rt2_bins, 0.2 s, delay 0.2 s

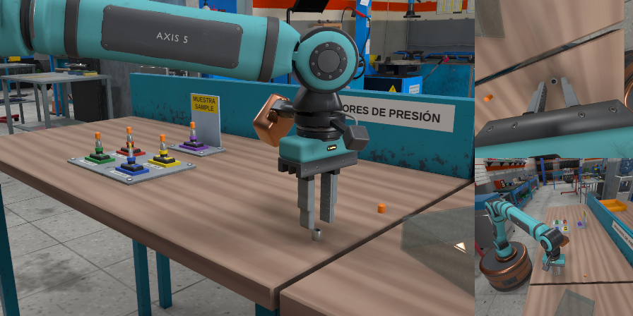R 896 -303 36, 0 0 -100, -97 -24 0, 30. Camera 543 -873 296, 36 90 -25, 92 -38 -2

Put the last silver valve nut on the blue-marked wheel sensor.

0 128 128 127 129 129 117 186
